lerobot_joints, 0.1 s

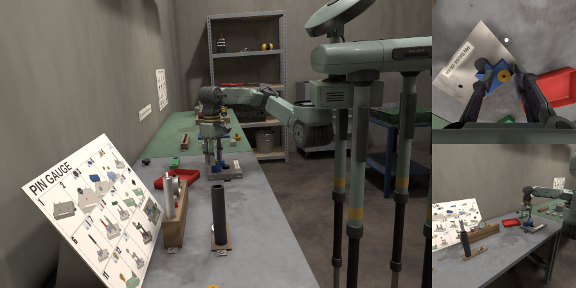R joints 67 102 -72 125 -69 98 -86, 592 -14 77, 0 0 -100, 54 84 0, 41. Torso joints 608. Base. Camera 371 1189 446, 17 -95 -25, -99 -16 -7
{"j1.pos": 67.4, "j2.pos": 102.0, "j3.pos": -71.5, "j4.pos": 125.2, "j5.pos": -69.4, "j6.pos": 97.6, "j7.pos": -85.8, "grip.pos": 34, "t1.pos": 608.0, "forward.pos": 0.0, "left.pos": 0.0, "turn_left.pos": 0.0}

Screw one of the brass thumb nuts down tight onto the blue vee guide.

{"j1.pos": 67.1, "j2.pos": 101.2, "j3.pos": -71.2, "j4.pos": 125.2, "j5.pos": -69.8, "j6.pos": 98.3, "j7.pos": -115.5, "grip.pos": 12, "t1.pos": 608.3, "forward.pos": 0.1, "left.pos": 0.0, "turn_left.pos": 0.0}
